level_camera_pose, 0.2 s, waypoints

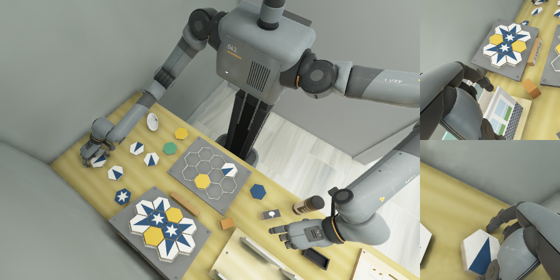R -521 919 363, -5 100 -3, -86 -6 -50, 53, tips 16 -2 123, 28 93 125, 6 44 75, -13 41 66. L 262 678 34, -5 100 1, 97 5 23, 53, tips 17 0 124, 28 -94 125, 6 -44 75, -13 -40 67. Base. Camera 1845, 3 89 46, 100 -3 0
R370730341495600497414494450053t500500500i500500500m500500500r500500500 L565669258495600501597505523053t500500500i500500500m500500500r500500500 B500500500

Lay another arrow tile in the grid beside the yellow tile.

R370730341495600497414494450052t501503500i500497498 L565669258495600501597505523052m500500499
